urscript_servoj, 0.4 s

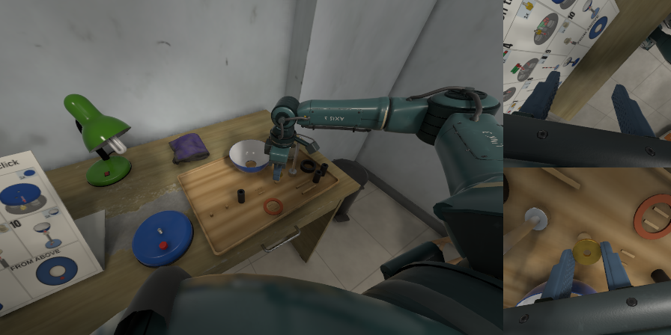R joints 84 53 -97 99 -95 79 -6, 467 -264 59, 0 0 -100, -79 61 0, 32. L joints 115 73 -88 108 105 -111 -20, 381 360 300, 1 0 -100, -85 -52 -1, 64. Torso joints 321. Base. Head -22 45. Camera 105 -30 501, 66 -26 -71, -37 -93 0
servoj([1.4733, 0.9274, -1.6899, 1.7301, -1.6596, 1.3845, -0.1020]) # right
rq_move(180) # right
servoj([2.0067, 1.2692, -1.5418, 1.8922, 1.8395, -1.9388, -0.3508]) # left
rq_move(107) # left
set_torso([0.321])
set_base([0.000, 0.000, 0.0000])
set_head([-0.3798, 0.7839])

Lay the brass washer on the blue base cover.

servoj([1.5185, 0.7804, -1.6581, 1.8228, -1.6371, 1.4582, 0.1306]) # right
rq_move(255) # right
servoj([2.0049, 1.2712, -1.5428, 1.8947, 1.8380, -1.9361, -0.3509]) # left
set_torso([0.322])
